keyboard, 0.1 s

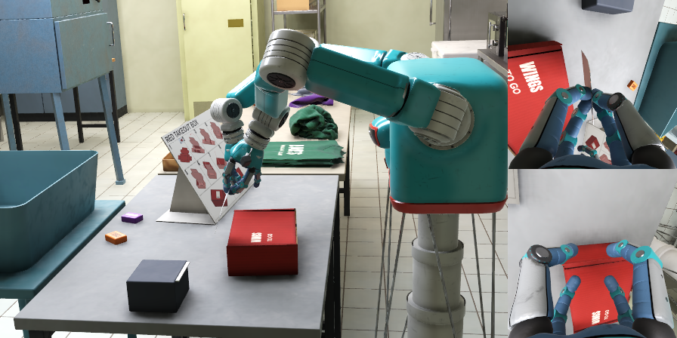R -41 566 1824, 23 97 0, 66 -16 -73, 50, tips 0 -32 123, 31 0 123, 0 32 123, -31 0 123. L -82 501 1579, -50 86 5, -67 -36 -64, 0, tips 0 4 124, 9 0 123, 0 -8 122, -7 0 123. Base. Camera 714, -1 28 96, 100 4 0

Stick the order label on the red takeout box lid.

R> x1 L> d14 f1 w17
